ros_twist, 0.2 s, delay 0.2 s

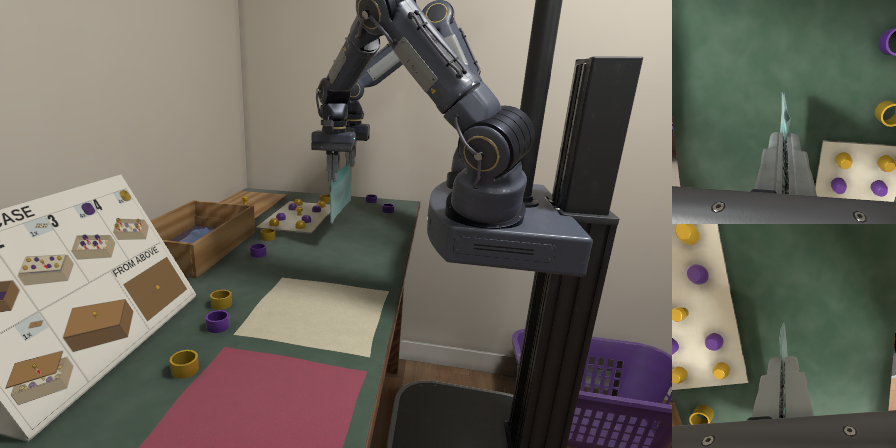R 443 -278 209, 0 0 -100, -100 1 0, 2. L 445 -56 208, 0 1 -100, 100 0 0, 2. Base. Camera 156 1084 464, 22 -92 -32, -97 -24 2

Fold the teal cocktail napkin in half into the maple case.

right_twist: {linear: {x: 0.064, y: 0.135, z: 0.011}, angular: {x: 0.00, y: 0.00, z: 0.00}}
right_gripper: {position: 0.000}
left_twist: {linear: {x: 0.061, y: 0.137, z: 0.010}, angular: {x: 0.00, y: 0.00, z: 0.00}}
left_gripper: {position: 0.000}
cmd_vel: {linear: {x: 0.000, y: 0.000}, angular: {z: 0.00}}
